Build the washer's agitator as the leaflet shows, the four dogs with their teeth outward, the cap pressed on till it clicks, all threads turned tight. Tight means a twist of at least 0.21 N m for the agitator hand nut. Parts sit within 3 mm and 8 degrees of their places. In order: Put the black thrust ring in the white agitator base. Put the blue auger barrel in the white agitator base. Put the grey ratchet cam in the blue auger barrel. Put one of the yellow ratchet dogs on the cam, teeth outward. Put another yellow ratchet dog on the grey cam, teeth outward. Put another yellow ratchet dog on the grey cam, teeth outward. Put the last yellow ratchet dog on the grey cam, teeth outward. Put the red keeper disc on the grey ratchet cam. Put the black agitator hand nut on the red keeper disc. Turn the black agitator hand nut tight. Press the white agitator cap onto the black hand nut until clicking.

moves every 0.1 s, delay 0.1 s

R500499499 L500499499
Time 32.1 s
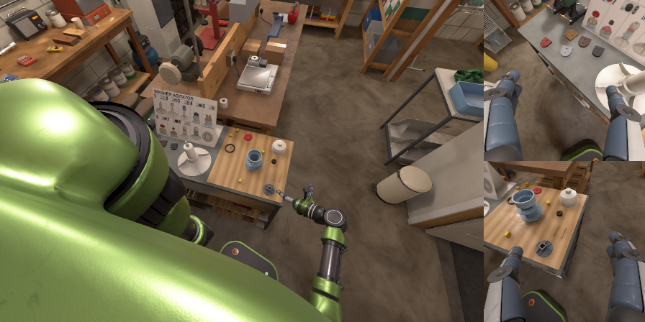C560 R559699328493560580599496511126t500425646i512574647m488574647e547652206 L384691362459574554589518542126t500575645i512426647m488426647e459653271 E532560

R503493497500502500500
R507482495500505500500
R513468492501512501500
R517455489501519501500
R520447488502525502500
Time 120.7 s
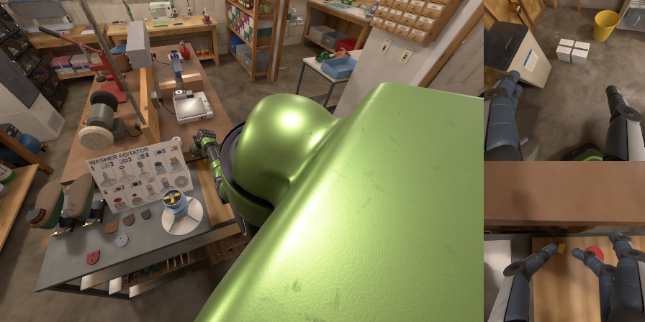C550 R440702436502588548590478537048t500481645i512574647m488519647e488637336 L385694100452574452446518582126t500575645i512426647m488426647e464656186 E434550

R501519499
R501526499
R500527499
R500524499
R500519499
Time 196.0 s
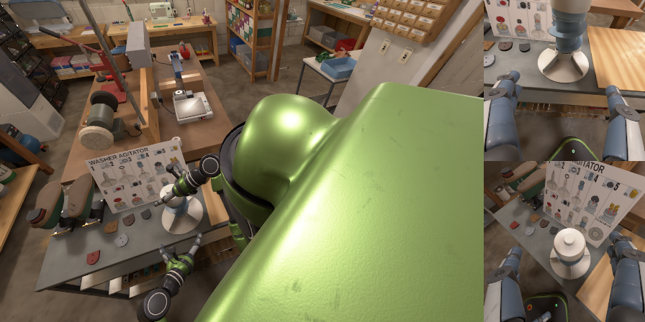C550 R431646342433567532543500590126t500424645i512574646m488574647e513656278 L437689304472553580594500533126t500575646i512426647m488426646e467655173 E434550

R501499499
hold
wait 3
R502500499
L501499499
hold
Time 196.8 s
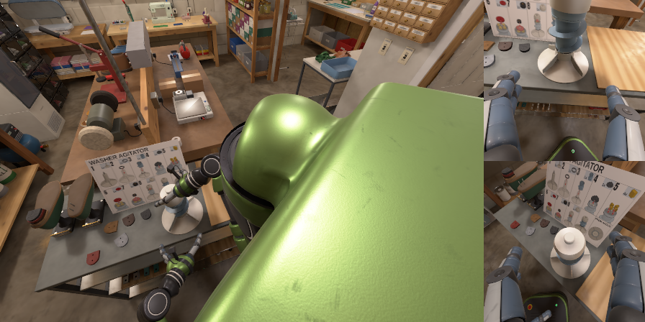C550 R432646341433567532543500590126t500424645i512574646m488574647e514655277 L437689304472553580594499533126t500575646i512426647m488426646e467655173 E434550

R501499499
hold
L501500499
hold
hold
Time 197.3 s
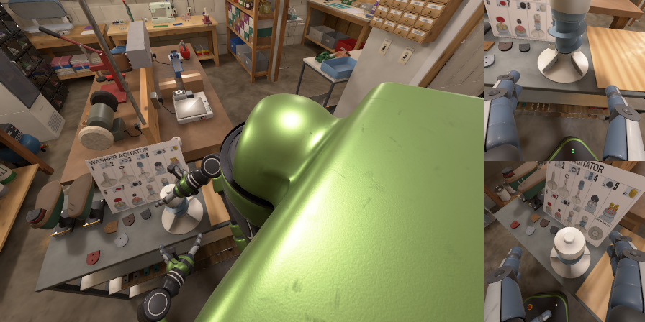C550 R432646341433567532543500590126t500424645i512574646m488574647e514655277 L438689304472553580594499533126t500575646i512426647m488426646e467655173 E434550

hold
hold
hold
hold
hold
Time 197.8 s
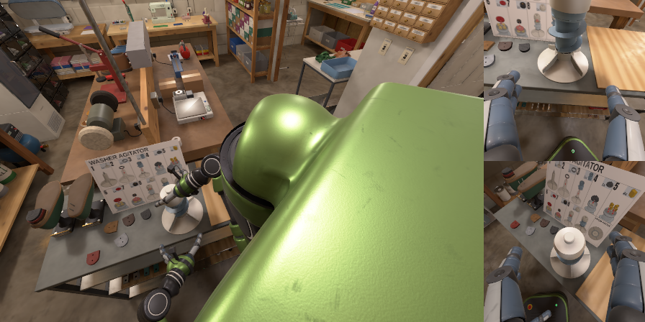C550 R432646341433567532543500590126t500424645i512574646m488574647e514655277 L438689304472553580594499533126t500575646i512426647m488426646e468655173 E434550

done
